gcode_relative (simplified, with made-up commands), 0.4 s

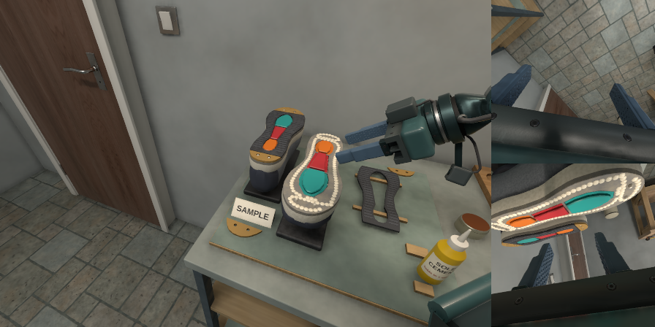R 388 -324 225, 62 50 -61, -63 77 -2, 59. L 450 284 292, 0 0 -100, 0 100 0, 110. Base. Head -19 38. Camera 110 -29 469, 74 -26 -62, -33 -94 0

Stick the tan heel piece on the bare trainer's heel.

M100 (base) -3.5 -7.8 4.2
